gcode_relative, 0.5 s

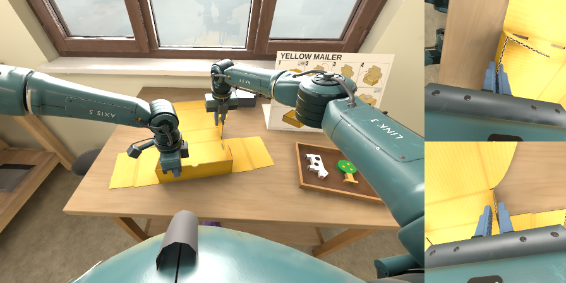R 633 -114 817, 7 1 -100, 3 -100 -1, 13. L 420 55 814, 0 0 -100, 100 3 0, 3. Base. Head -8 46. Camera 108 -11 1257, 69 -10 -72, -14 -99 0

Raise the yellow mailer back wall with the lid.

T1 G91 G1 X-0.9 Y-0.1 Z0.0 A0.0 B-0.2 C0.0 S3.8
T2 G91 G1 X0.0 Y0.0 Z0.0 A0.0 B0.0 C0.0 S0.4
